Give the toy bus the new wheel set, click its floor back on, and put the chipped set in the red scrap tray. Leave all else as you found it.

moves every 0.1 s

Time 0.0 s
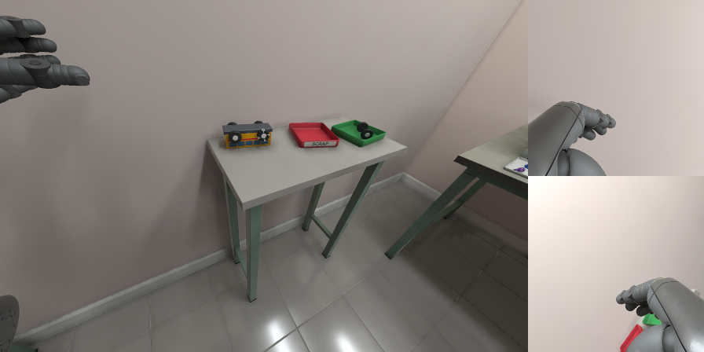C539 R603499290417495555555499583096t515488623i521606624m504606625r487607622l472604602e630581242 L449508306565499576574522437096t515512623i521394624m504394625r487393622l472396602e403585262

R499499499 L499499499
Lm500502500
Li498500500m500519499r500511501l500502501
Li496500500m500544485r500542494l502524507
Li495500500m501555462r502563467l506554496
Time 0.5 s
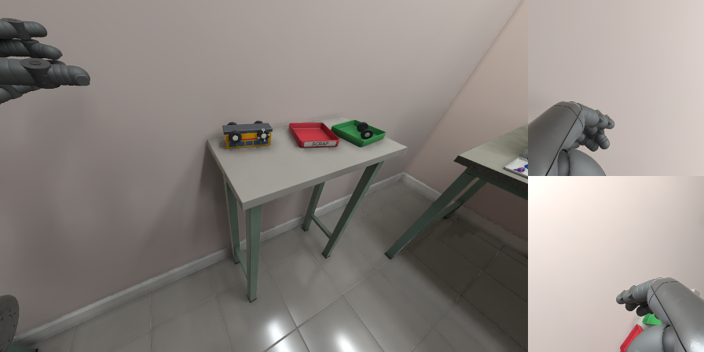C539 R603499290417495555555499583096t515488623i521606624m504606625r487607622l472604602e630581242 L449508306565499576574522437085t515512623i518395624m504428617r487423620l473411608e403585262

Lm502541456r503551448l507561468
Li498500500m502517469r502523457l505538455
Ll501511465
Lm500501494l500500486
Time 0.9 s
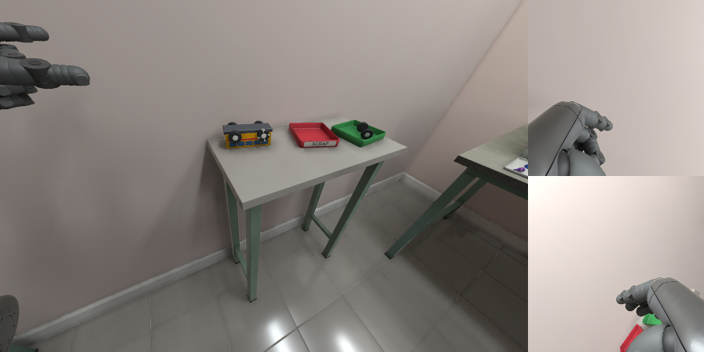C539 R603499290417495555555499583096t515488623i521606624m504606625r487607622l472604602e630581242 L449508306565499576574522437071t515512623i516395624m506456578r490461571l478462564e403585262

Lm500500496r500500498l500499494
Rm500498500 Lr500500498
Ri498500500m500481499r500489501l500498501 Lr500500498
Ri496500500m500456485r500458494l502476507 Lr500500498
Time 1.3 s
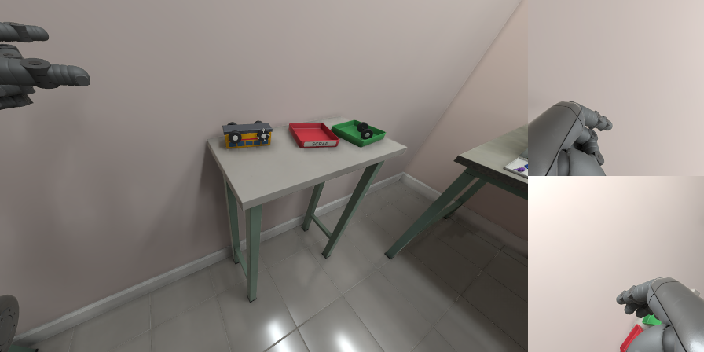C539 R603499290417495555555499583096t515488623i520606624m504594625r487599622l472602603e630581242 L449508306565499576574522437072t515512623i515395624m506456575r490461568l478461560e403585262

Ri495500500m502445462r502437467l506446496
Rm502459456r503450448l507439468 Lr500500498
Ri498500500m502483469r502477457l505462455 Lr500499499
Rl501489465 Lr500499499
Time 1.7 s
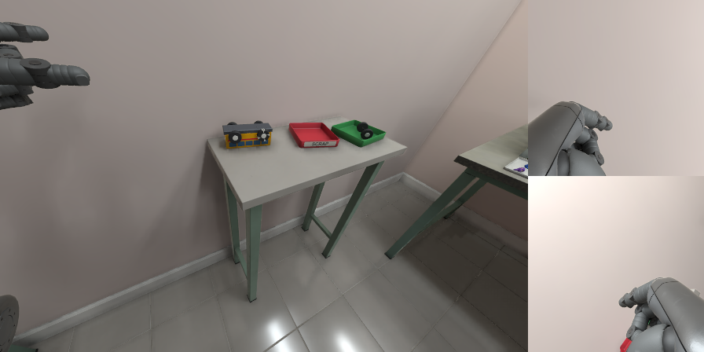C539 R603499290417495555555499583071t515488623i516605624m506544579r490540572l479538570e630581242 L449508306565499576574522437072t515512623i515395624m506456575r490460567l478461560e403585262

Rm500499494l500500486
Rm500500496r500500498l500501494
R499496498m500500497r500500498 L499496498
R499491496501500500500r500500498e500494497 L499491496501500500500e508497500
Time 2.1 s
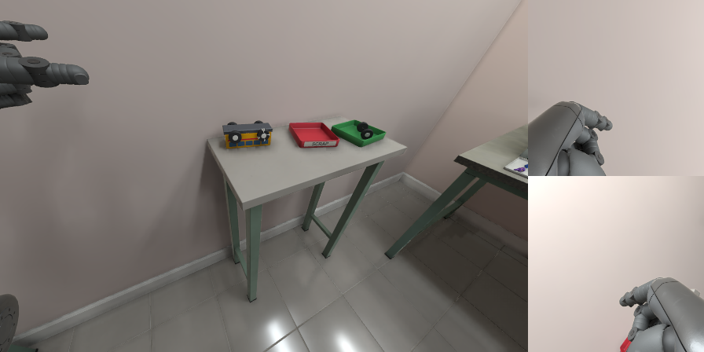C539 R603499290417495555555499583072t515488623i515605624m506544575r490539569l478539560e631581242 L449507306565499576574522437072t515512623i515395624m506456575r490460566l478461560e403585262

R499484495r500500498e499488494 L500484495e513493497
R500478494e497482492 L500477495e516489492
R500474495501500500500r500500498e497478491 L500474496501500500500e515485488
R499471497r500501499e498474490 L499472497e516481489
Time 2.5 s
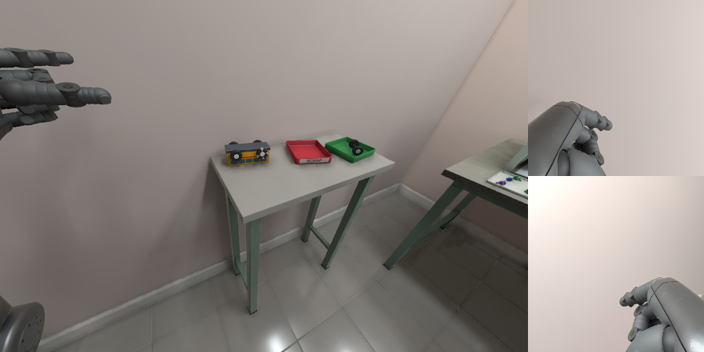C535 R602502296416494555555498584072t515488623i515605624m506544575r490539567l478539560e629586248 L448510312565498576574523437072t515512623i515395624m506456575r490460566l478461560e407592268

R499469499r500501499e500471489 L499469499e516478491
R499472499e498473491 L499472499e514479489
R499473500e498474491 L499473499e512479487
R499475499e496476492 L499476499e511481486
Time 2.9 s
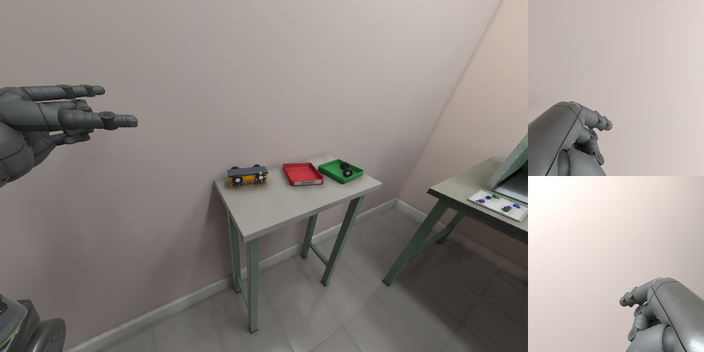C531 R601506306416494554554498584072t515488623i515605624m506544575r490540566l478539560e628590254 L446514321565498576574523437072t515512623i515395624m506456575r490460566l478461560e411598273

R499474500e497475492 L499475499e510480486
R499475499e496476493 L499476499e510480486
R499477499e496478493 L499478500e510481486
R499477499e497477493 L498477500e510481488
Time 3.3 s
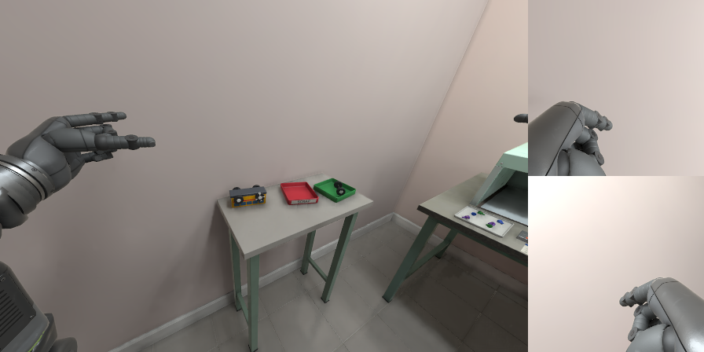C526 R600511316416494554554498584072t515488623i515605624m506544575r490540566l478539560e625594261 L445519330565498576575523437072t515512623i515395624m506456575r490460566l478461560e414604276

R499476500e498476493 L499477500e510479489
R498476500e498476493 L499477499e510479489
R499477500e498477493 L499478499e509480489
R499478500e498477493 L498478500e509480490
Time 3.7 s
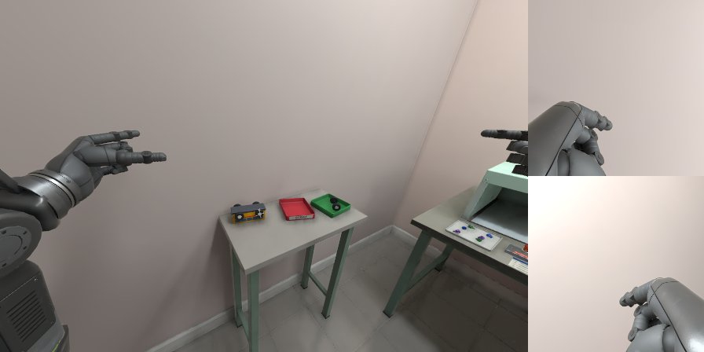C523 R599514324416494554554498584072t515488623i515605624m506544575r490540566l478539560e624597266 L444522338564498576575523438072t515512623i515395624m506456575r490460566l478461560e417608280

R499477500e498477494 L498478500e509479491
R499477500e499476494 L499478500e510479492
R499478500e499477494 L499479500e510479492
R499478500e499477494 L499479500499500500500e511479493
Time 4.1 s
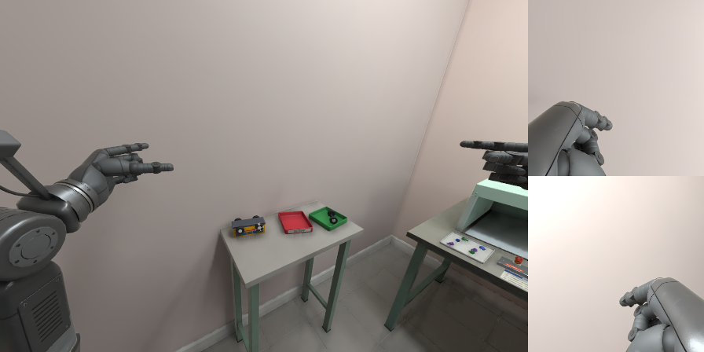C520 R598517331416494554554498584072t515488623i515605624m506544575r490540566l478539560e622599270 L443525345564498577575523438072t515512623i515395624m506456575r490460566l478461560e420611283

R498478500499500500500e499476494 L499479500e511478493
R498478500e499476494 L499479500e512479493
R498481500e498480494 L499482501e512482491
R499486501e497485494 L498488501e512487492
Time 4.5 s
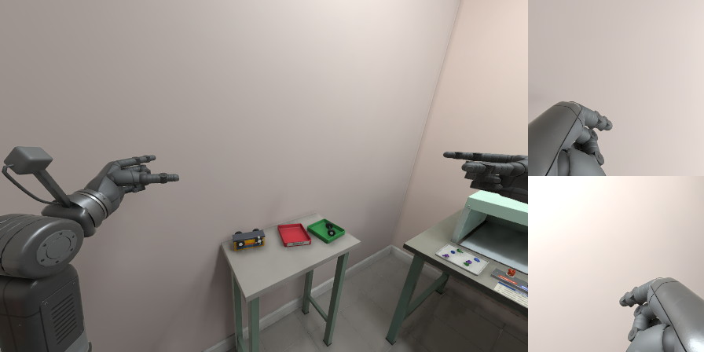C518 R597520337416494554554499584072t515488623i515605624m506544575r490540566l478539560e621601273 L442528351564498577575522438072t515512623i515395624m506456575r490460566l478461560e423614286

R499493501e499491495 L498494501e512493496
R499498501e501497496
Re501499499 L499499500
hold
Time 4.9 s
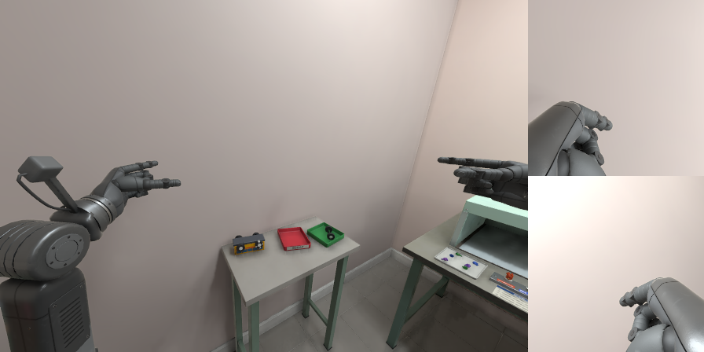C518 R597522339416494554554499584072t515488623i515605624m506544575r490540566l478539560e620602273 L442530353564499577575522438072t515512623i515395624m506456575r490460566l478461560e426614285

hold
hold
hold
B503495502
B509486505
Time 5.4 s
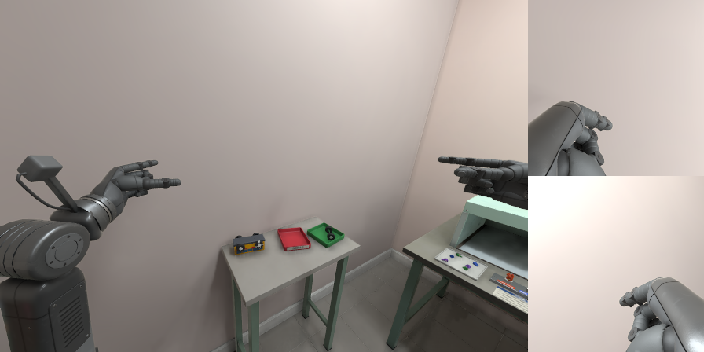C517 R597521339416494554554498584072t515488623i515605624m506544575r490540566l478539560e621602273 L442530353564498577575522438072t515512623i515395624m506456575r490460566l478461560e427614286

B516475508
R504502504499500500500 L504500504499500500500 B522465511
B527457514
B532451516
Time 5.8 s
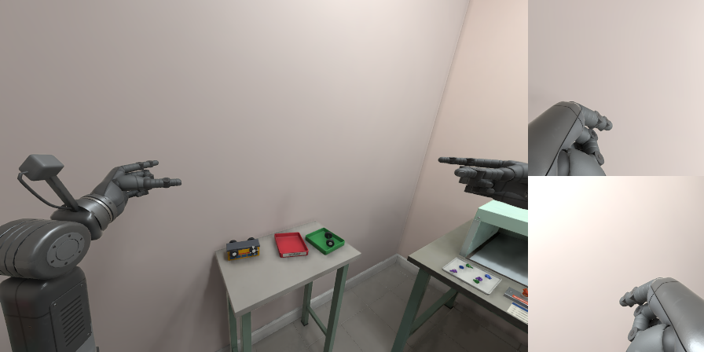C517 R597521339416495554554499584072t515488623i515605624m506544575r490540566l478539560e619601271 L442530353564499577575522437072t515512623i515395624m506456575r490460566l478461560e425614285

B535446517
B537442518
B537442519
B536444519
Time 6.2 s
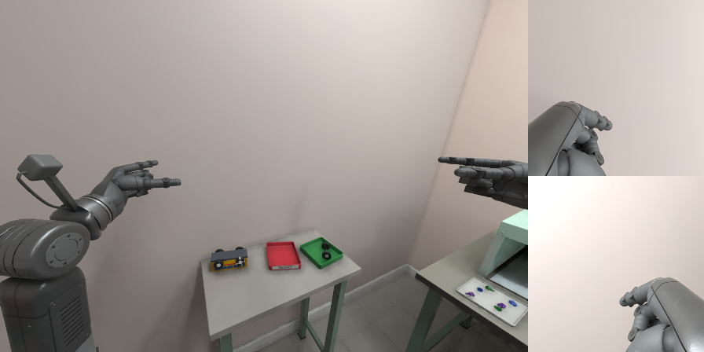C518 R597522339416495554554499584072t515488623i515605624m506544575r490540566l478539560e618601270 L442530353564499577575522437072t515512623i515394624m506456575r490460566l478461560e423614284

R498498499 B534447518
B532450516
B528457514
B522466511
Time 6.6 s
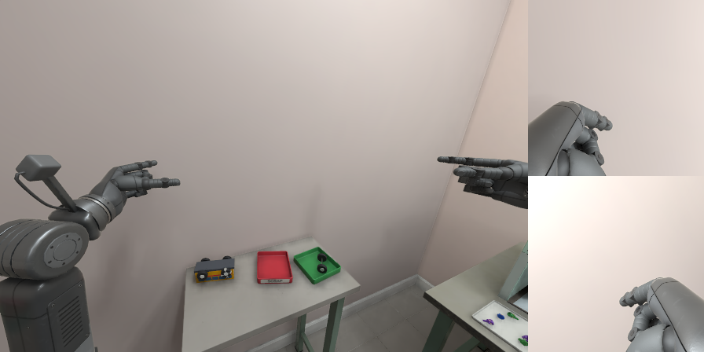C518 R596522339416495554554499584072t515488623i515606624m506544575r490540566l478539560e618601270 L441530353564499577575522437072t515512623i515394624m506456575r490460566l478461560e423614284

B515476508
L496498495 B509486505
hold
hold
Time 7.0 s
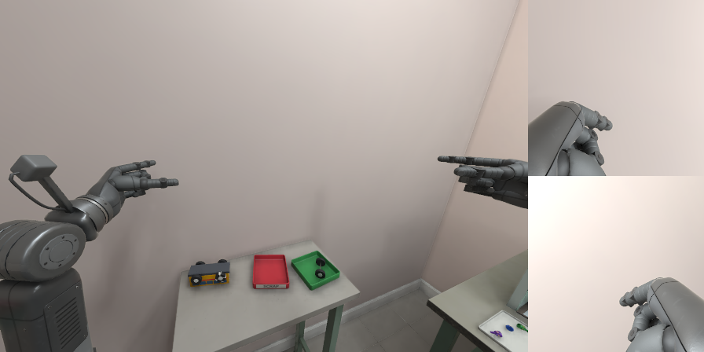C518 R596521338416495554554499584072t515488623i515606624m506544575r490540566l478539560e620601272 L441530352564499577575521438072t515512623i515395624m506456575r490460566l478461560e425614285

hold
hold
hold
hold
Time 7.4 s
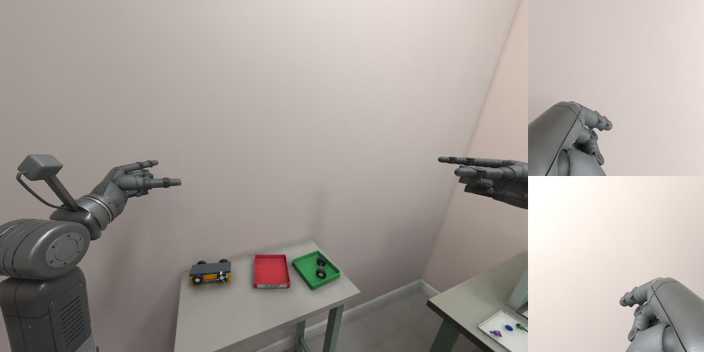C518 R597521339416495554554499584072t515488623i515606624m506544575r490540566l478539560e621601273 L442530353564499577575522437072t515512623i515394624m506456575r490460566l478461560e426614285

hold
hold
R491504502500499499500t500502500i500499500 L499504501499501501500t500498500i500501500e493501497
R484512506499498497500t500507502i500493502 L500510503498502503500t500493502i500507502e487502494
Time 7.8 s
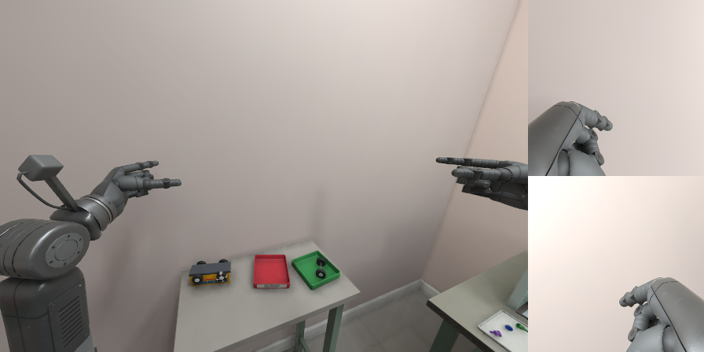C517 R595523340415495553553499585070t515489623i515604624m506544575r490540566l478539560e620601273 L442531353565500576574522437070t515511623i515396624m506456575r490460566l478461560e425614285

R473523512499496495500t500512501i500489501 L501518507496503506500t500488501i500511501e485504491
R465529515499494494500t500515501i500485501 L501523510494504508500t500485501i500515501
R460534518498493493500i500488500 L501527512493505509500i500512500
R458536519498493492500t500503500i500495500 L501530512492505509500t500490500i500511500
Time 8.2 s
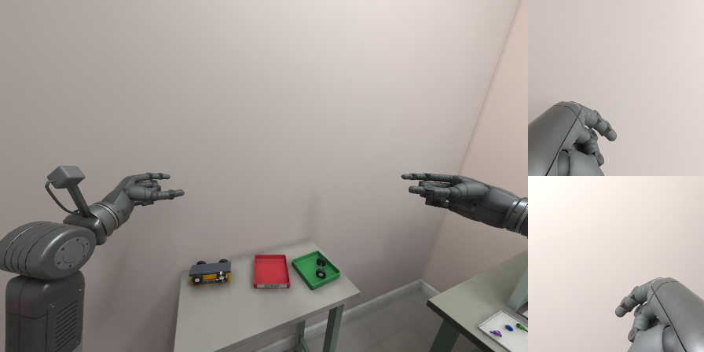C518 R582535346412504547546496589046t515504625i516588625m506544575r490540566l478539560e616608273 L443541357568513572568524431046t515495625i516412625m506456575r490460566l478461560e420616282

R457536519498494492500t500501500 L501531512492505510500t500496500i500505500
R456536518498494493500t500508500i500493500m500500499r500500499l501500499 L502531513493506510500t500495500i500504500
R457536519498494493500t500501500i500498500 L502531513492506510500t500501500i499500500
R457537519498493492500t500503500i500496500 L502531513492506510500t500492500i500509500m500500498r500500499l501500499
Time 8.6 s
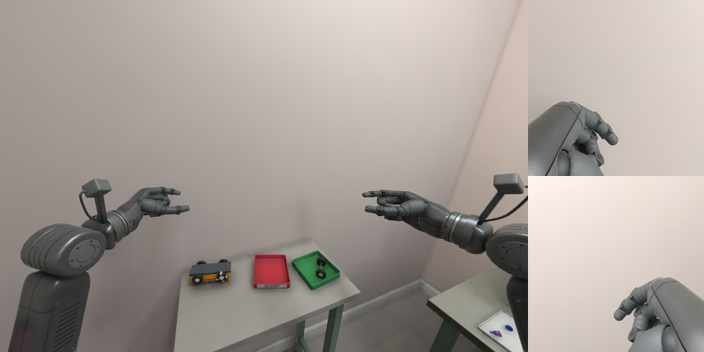C518 R565550353409514539538495592041t515508625i516584626m506544574r490540566l479539559e611613274 L445554362571529565560525424039t515491625i515417625m506456575r490460566l478461560e416617278

R457536519499493492500t500499500i500503500 L502530513492505510500t500500499i500501500m500500499r500500499
R457536519499493492500m500500501 L503531513493505510500t500495500i500506500
R457536519498494492500 L503531513493505510500t500501500i500496500m500500501r500500501
R458536518498494492500 L502531513492506510500i500497500
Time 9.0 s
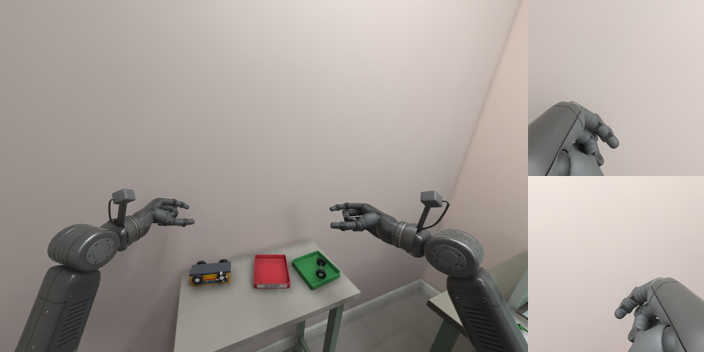C518 R549565360408524530529493595042t515508625i516586626m506544575r490540566l479539559e606617277 L446567368570545556551524417034t515488625i515420626m506456574r490460566l479461559e412617276

R458536518498493493500 L502530513492506510500
R458536519498493493500 L503530513492505510500
R458535519498494492500 L503530512493505510500
R457536518498494492500 L504531513492505510500
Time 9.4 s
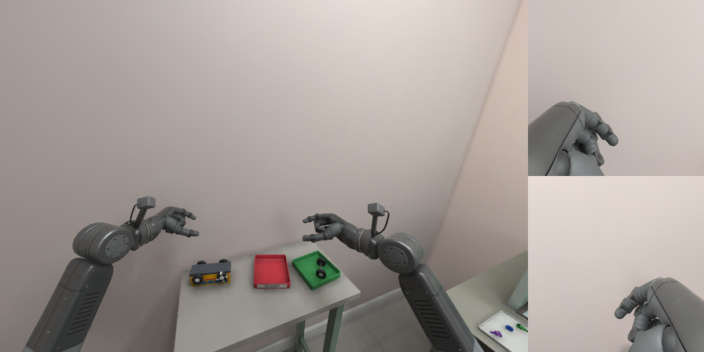C518 R533580368408534520519493598042t515508625i516586626m506544575r490540566l479539559e598619281 L447580373566560545541521411036t515488625i515418626m506456574r490460566l479461559e410615277

R457536518499494492500 L503531513492505510500
R457536519499494493500 L504531513492505510500
R457536519498494492500 L504531513493506510500
R457536519498493492500 L504531513493506510500
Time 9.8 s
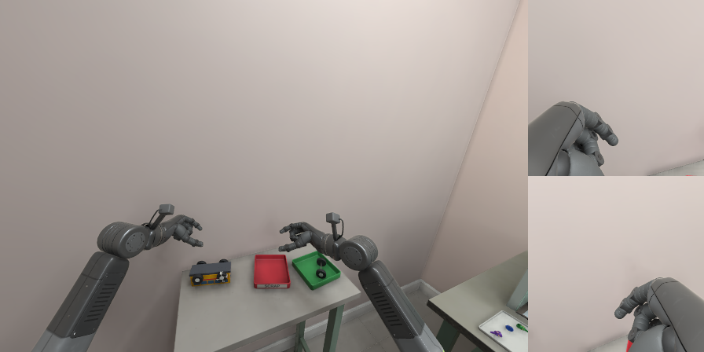C518 R516595375411544511510494599042t515508625i516586626m506544575r490540566l479539559e589621287 L449593378560572533531517407036t515488625i515418626m506456574r490460566l479461559e411613279

R458536519498493492500 L504530513493505510500
R458536519499494493500 L504530513492505510500
R458536518499494493500 L504531513492505510500
R458536518498494492500 L504531513493505510500
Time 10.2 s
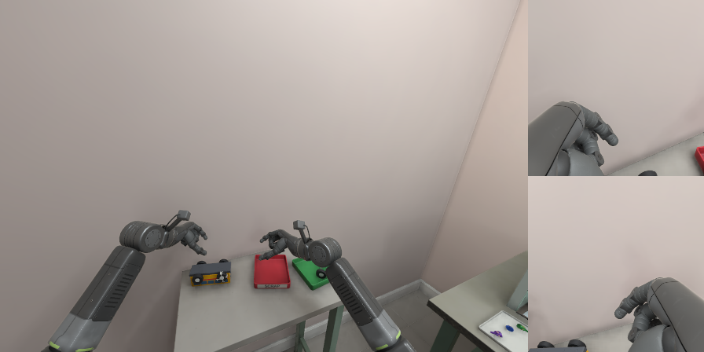C518 R500610382415553502500496600042t515508625i516586626m506544575r490540566l479539559e578620293 L450606383552583521523510403036t515488625i515418626m506456574r490460566l479461559e413609282

R458535519498494492500 L505531513493505510500
R457535519498494492500 L505531514493505510500
R460534518499494493500 L504528512493505509500
R463531516499495493500 L504524510494504508500
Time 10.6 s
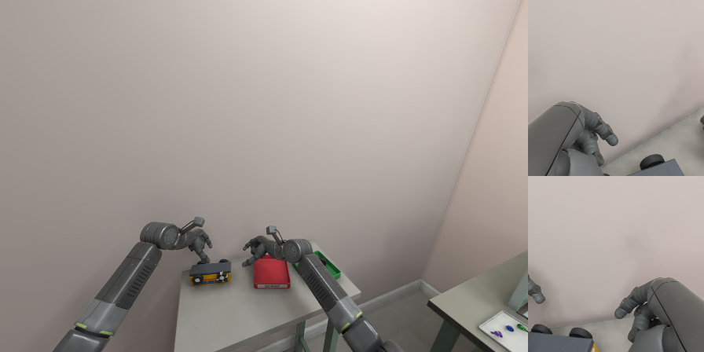C518 R484624389421561493490499600042t515508625i516586626m506544575r490540566l479539559e564615300 L451618387542590509515503401036t515488625i515418626m506456574r490460567l479461559e417606287

R472524512499496495500 L503517507496503507500
R480516508499498496500 L502512505497502505500
R491508504500499498500
R497502501 L501501500
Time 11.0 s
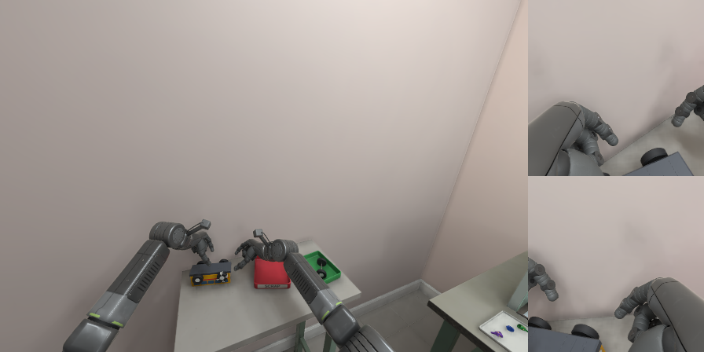C518 R477631392424565490487500599042t515508625i516586626m506544575r490540566l479539559e554610304 L452623389537593504513500401036t515488625i515418626m506456574r490460566l479461559e420603290

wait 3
L501498499
R501497498
L502497498
hold
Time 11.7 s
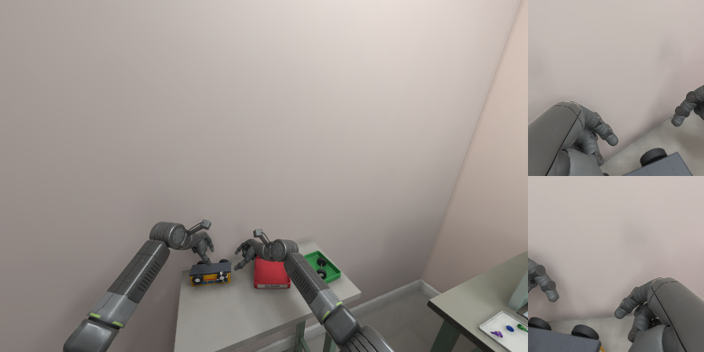C518 R477630392424565490487500599042t515508625i516586626m506544575r490540566l479539559e554610304 L452623389537593505513500401036t515488625i515418626m506456574r490460567l479461559e420603290

hold
hold
R496507495i500499500 L501506495
R491515491t500503500i500495500m500500499 L503513491
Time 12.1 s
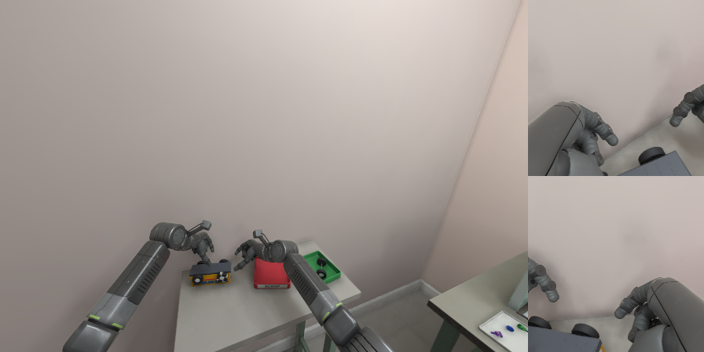C518 R476632391424565490487500599042t515508625i516586626m506544575r490540566l479539559e554611304 L452624388537593505513500401036t515488625i515418626m506456574r490460566l479461559e420604289

R485523487500500501500t500500499i500499500 L504518488500501500500
R483522488t500504500i500495500 L504517490
R483520490t500499500i500502500 L504516494
R485515494 L505515497
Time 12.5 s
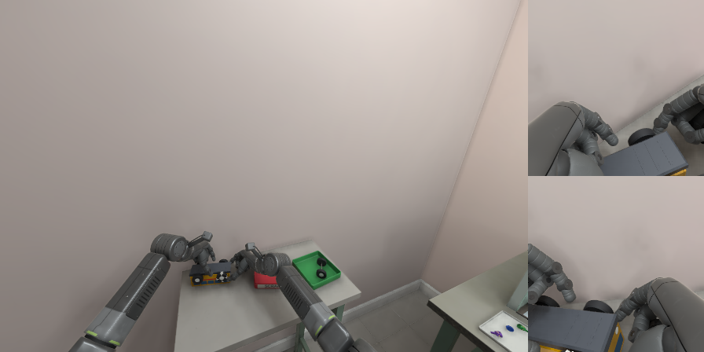C518 R469640388424564490487500599039t515510625i515583626m506544574r490540566l479539559e551615301 L454631386538593504512500401036t515488625i515418626m506456574r490460567l479461559e419609286

R486511496 L505513499
R488508497t500502500i499497500 L505512499t500497500i500502500
R492505498t500508500i499491500 L503507499t500492500i500508500
R497502499500501500500t500511500i500489500 L502502499t500488500i500512500
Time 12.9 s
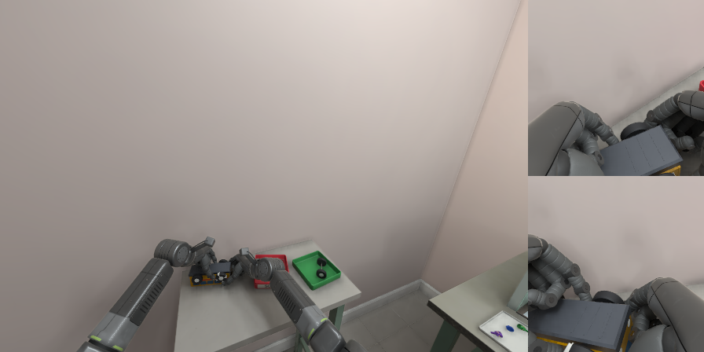C518 R465644387424564490487500599034t515513625i515580626m506544574r490540566l479539559e547615300 L455636385538593504512500401030t515484625i515422626m506456574r490460567l479461559e421611285

Rt500511500i500488500 Lt500489500i500512500
Rt501499500i501498500 L501499499t500493499i501508499m500500499r500500499
Rt502515498i502483497m500500499r500500499l500500499 Lt502476494i503525493m500500497r500500497l500500498
Rt503532491i504468490m500500497r500500497l500500497 Lt504461486i506539485
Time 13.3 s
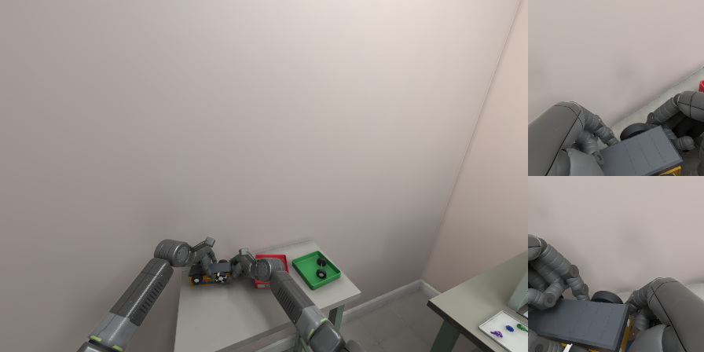C518 R465644387424564491488500599029t515515625i515575625m506544573r490540565l479539559e546615300 L455636385537593504512500401027t515483625i515425625m506456572r490460565l479461558e420611285

Rt504544484i506459483 Lt504456483i506542482m500500497r500500497l501500497
Rm500500497r500500497l501500497 Lt505454481i508544481m500500497r500500497
Rt506545483i508457481m500500497r500500497l501501498 Lt505454482m500500497r500500497l501499498
Rm500500497l501501498 Lt504456482m500500497r500500497l500500498
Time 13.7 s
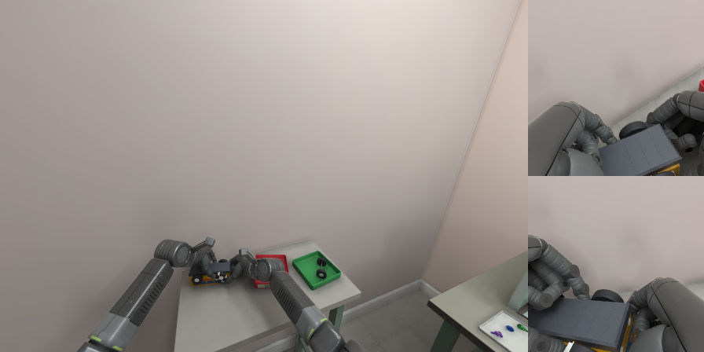C518 R465644387424564491488500599026t514518624i514575625m506544569r490540561l479540555e546615300 L455636385537593504512500401025t515480624i515423625m506456569r490460561l479460555e421611285

Rt504537488i506462486m500500497r500500497l500500498 Lt504457483m500500497r500500497l500500498
Rt503529492i505469491m500500497l500500498
R501500499500500498500t502521496i503477495m500500497r500501497l500500498 L501497499i507547480m500500497r500499497l500499498
R501503499501500496500t502526494i503473493m500500497r500501497l500501498 L500494499
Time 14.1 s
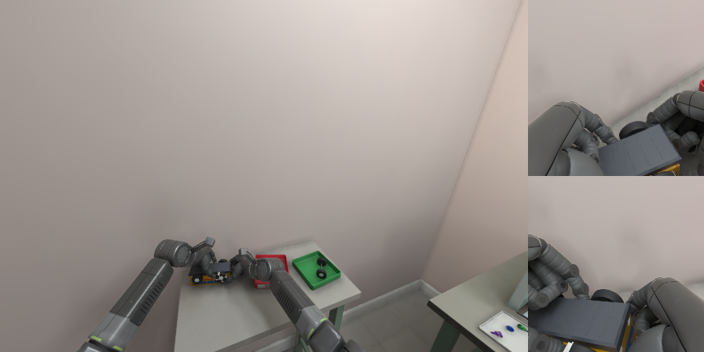C518 R465644387425565491488500599028t515517624i515575625m506544565r490540558l479540553e546615300 L455636385537593504512500401025t515480624i515423625m506456565r490460558l479460553e421611285

R501505498501500493500t502525494i503474493m500500497l500501498 L499492499m500500497l500499498
R501507498501500491500t501525495i503476494m500501498r500501499 L499490500
R502508498500500490500t501530493i504472492l500501499 L498489500m500499498r500499499l500499499
R503508498500500490500t500534491i504468490r500502499 L497489500
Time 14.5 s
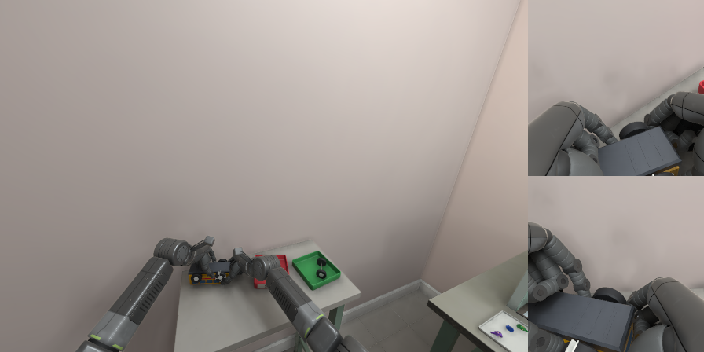C518 R465645387431572492488499599028t518516625i516574625m506545563r490541556l478541551e546613301 L455635385537593504512499401026t514480624i515423625m506455563r490459557l478459551e420611285

R504509498500500490500t500539488i505465487 L496488500
R505509499500500490500t500543485i505461484 L496487500r499498499
R507510499500501490500t501547482i508458482r499501500 L495486500
R508511499500501491500t500546483 L494485500
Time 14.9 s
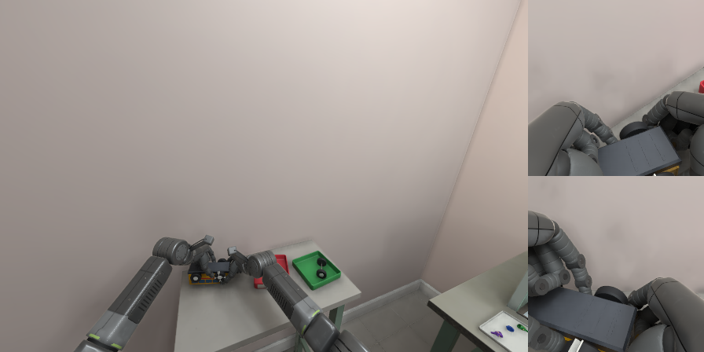C518 R465644387438578493487499599028t520516624i517573625m506545563r490543556l478542551e545611302 L454634385537593503511499401026t514479624i515422625m506455562r490457556l478459551e420610285

R508511499500501492500 L494484500
Rt500546483i505457481 L493483500
L493483500
hold
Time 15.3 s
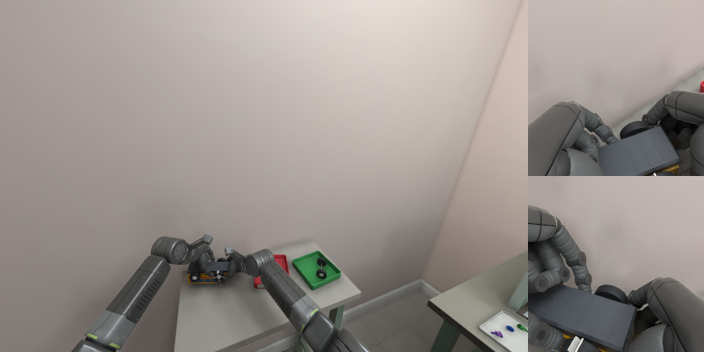C518 R464644387440580493487498599028t522516624i518573625m506545563r490543556l478542551e544611303 L454633385537593503511499401025t514479624i515421625m506455562r490457556l478459551e420610285

R510514500
hold
hold
R510514499499502493500 L495485501
R509513499499502490500 L495484501
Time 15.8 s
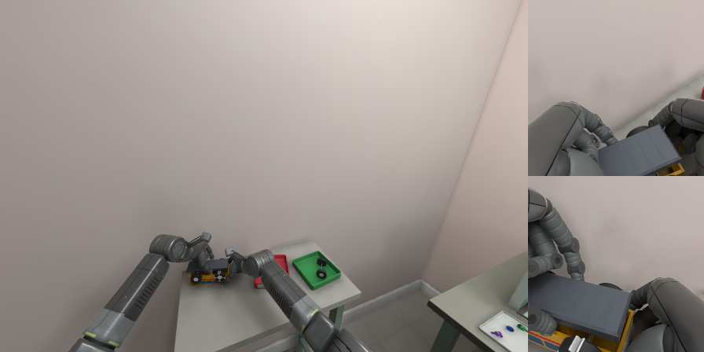C518 R466645387443582494487498599027t521517624i517574625m506545563r490543556l478542551e544611303 L452630385538593505512500401022t515477624i515424625m506455562r490457556l478459551e419609286

R506509499499501491500 L497492499t505459482
L499498500
R506511500 L499498500
L500498500
